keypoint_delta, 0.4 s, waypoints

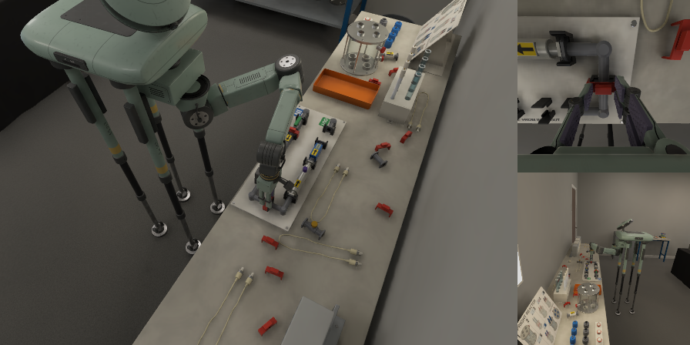R 30 1007 623, 0 100 0, -48 0 -88, 36. Base. Camera 1080, 0 81 59, 100 1 0

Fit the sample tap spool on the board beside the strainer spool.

R508475496504500507495499490 B500500500
